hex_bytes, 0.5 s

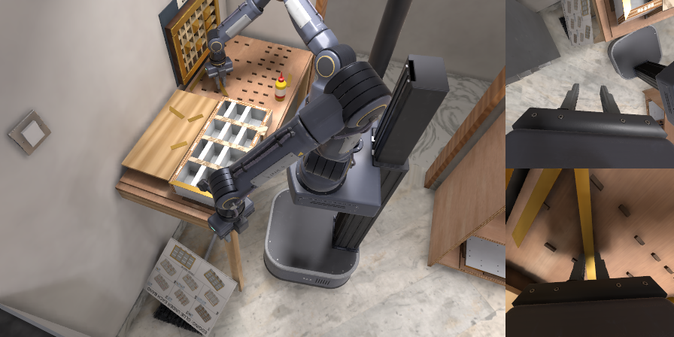R -157 1023 1150, 0 100 0, 91 0 42, 17. L -62 827 364, 0 100 1, 72 -1 69, 40. Base. Camera 1879, -1 83 56, 100 2 0

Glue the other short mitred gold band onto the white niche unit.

601899403802806585E3B800800800800800800A38800800800
